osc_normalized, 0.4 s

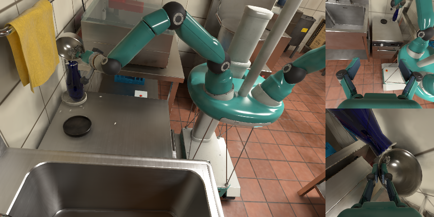R 74 -819 236, -70 -66 -29, 38 -68 63, 7. L 452 79 424, -11 -84 -54, -99 8 8, 96. Camera 898 -574 710, -74 15 -66, 4 98 17

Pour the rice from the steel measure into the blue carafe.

[-0.002, 0.006, 0.008, 0.042, 0.002, 0.001, 1.00, 0.000, 0.000, 0.000, 0.000, 0.000, 0.000, -1.00]
